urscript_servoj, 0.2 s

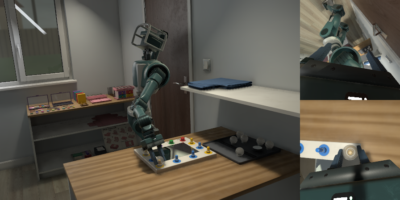R joints -46 40 90 52 -119 65 -34, -69 -833 52, 25 -43 -87, -85 -53 2, 42. L joints 153 -6 76 125 20 105 126, 101 362 417, 14 -57 -81, 84 -37 40, 110. Torso joints 381. Base. Camera -270 -2020 618, 14 97 -21, 99 -15 -6
servoj([-0.7999, 0.6936, 1.5778, 0.9065, -2.0764, 1.1429, -0.6009]) # right
rq_move(158) # right
servoj([2.6686, -0.1052, 1.3266, 2.1872, 0.3432, 1.8259, 2.1926]) # left
rq_move(0) # left
set_torso([0.381])
set_base([0.000, 0.000, 0.0000])

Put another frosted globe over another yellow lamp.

servoj([-0.7962, 0.6984, 1.5690, 0.8878, -2.0761, 1.1419, -0.6067]) # right
rq_move(185) # right
servoj([2.6684, -0.1091, 1.3255, 2.1884, 0.3423, 1.8276, 2.1930]) # left
